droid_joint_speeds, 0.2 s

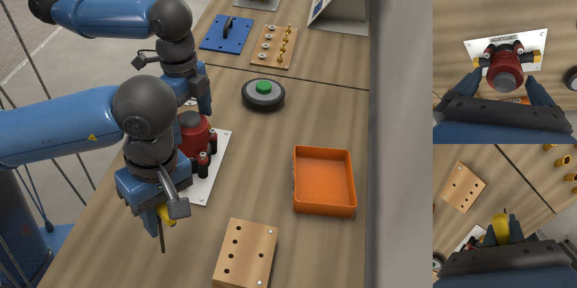R joints -12 10 103 0 -113 -137, 476 -128 159, 0 0 -100, -52 -86 0, 22. L joints -13 -8 115 0 -98 0, 408 141 116, 15 -4 -99, 22 98 0, 94. Torso joints 831. Base. Camera 692 -474 711, -25 67 -70, 93 36 2

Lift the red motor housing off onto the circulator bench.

[0.00, 0.00, 0.00, 0.00, 0.00, 0.00, 1.00, 0.00, -0.02, -0.08, 0.00, 0.10, 0.00, 0.00, 0.000, 0.000, 0.000, 0.00]
